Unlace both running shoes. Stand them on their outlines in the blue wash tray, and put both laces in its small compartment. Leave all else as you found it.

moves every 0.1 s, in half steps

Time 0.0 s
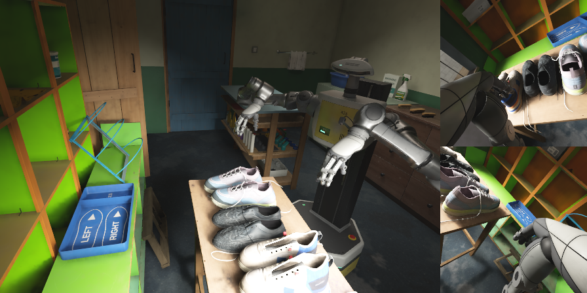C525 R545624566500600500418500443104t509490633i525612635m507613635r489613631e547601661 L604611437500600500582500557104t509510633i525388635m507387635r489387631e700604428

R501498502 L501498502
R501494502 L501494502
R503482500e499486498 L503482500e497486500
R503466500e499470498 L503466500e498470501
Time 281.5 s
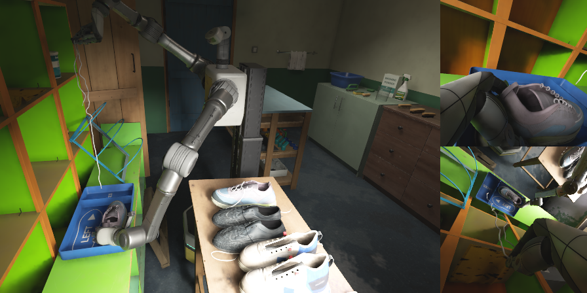C525 R355520524414539468549581468000t518548634i518557636m507549568r489547560e410508619 L392705457480561577597504522071t511498633i527411636m508410635r490408632e472608450

R500584500495518494500t505540476 Lt500499500i500499500m500499500r500498500
R504584499495518494500t505540476 Lt500503500i500495500m500495500r500495500
R506584501495518494500t505540476 L501496502t500501500i499493499m499493500r500494500
R512582503495518494500t505540476 L504490495t500498500i498495499m499495500r499496500
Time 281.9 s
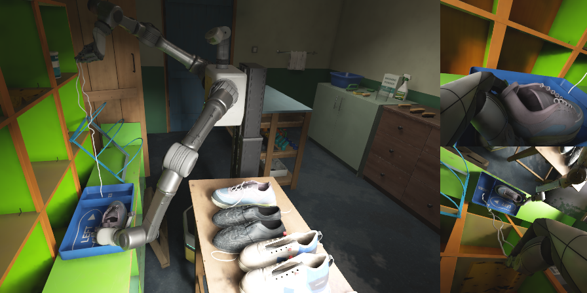C525 R355538523412541478547578458000t518548634i518557636m507549568r489547560e405513622 L392705457480561577597504522078t511499633i527405636m508405635r490402632e472608450

R519582505495516494500t505540476 L506476482t501495500i498499499m499499500r499499500
R526578508495516494500t505540476 L511464471t501495500i499501500r499502500
R532578508495516494500t505540476 L512456463t501495500m499502500
R537576509495516494500t505540476 L510452461t501496501m499501500r500503500
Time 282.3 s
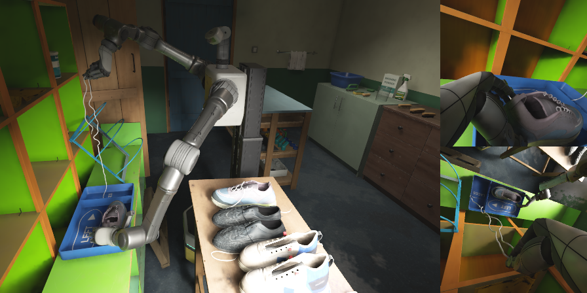C525 R361555525411544488544575450000t518548634i518557636m507549568r489547560e403517624 L393698450480561577597504522072t511493633i525405635m507405635r488403632e474604447

R540576509496514495500t505540476 L510446461
R539576510498514494500t505540476 L511434466
R539576510498514494500t505540476 L511414469
R537576509495514494500t505540476 L509396470t500501500e518418471
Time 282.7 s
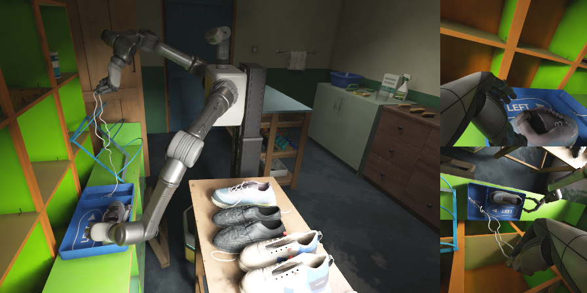C525 R368571526412547496541572444000t518548634i518557636m507549568r489547560e401520624 L395683443480561577597504522070t512492634i525405635m506406635r489405632e478593441

R536576510495514494500t505540476 L509388475e520410474
R527580509495514494500t505540476 L508384484e528410478
R519582505496514495500t505540476 L508382494e529410482
R510582503496516495500t505540476 L507382502500500500500
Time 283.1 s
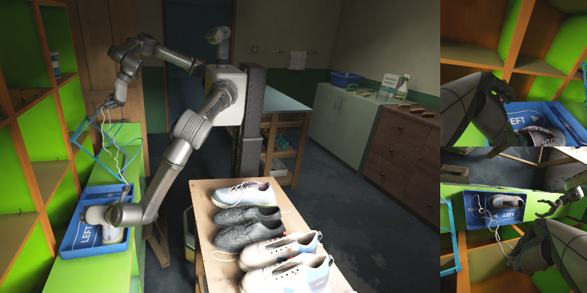C525 R373589528413550504537569438000t518548634i518557636m507549568r489547560e399525622 L397660440480561576597504522071t511493634i525405635m506406635r489405632e484573436

R500582500496516495500t505540476 L504382512
R486582498495514494500t505540476 L504384522500498497500
R476580496495514494500t505540476 L503384530500498497500
R471578495496514495500t505540476 L504386538499498498500
